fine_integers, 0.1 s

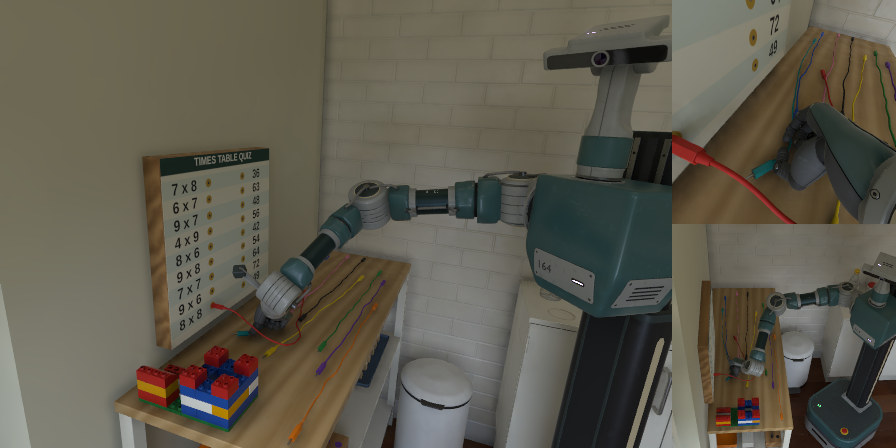R 628 -334 -2, 41 -24 -88, -50 -86 0, 2, tips 18 35 106, 18 60 108, 6 44 74, -10 40 66, -22 39 60. Base. Camera 667 543 511, -24 -93 -26, -97 24 5
62753,-33363,-164,28297,-7628,7164,208,1751,3454,10578,1818,5972,10809,643,4352,7444,-955,4017,6621,-2152,3927,6001,0,0,0

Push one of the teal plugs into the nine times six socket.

62660,-33274,983,28547,-6997,6990,1472,1432,2407,10750,1761,6521,10715,641,4352,7454,-954,4012,6613,-2138,3929,6012,0,2,2
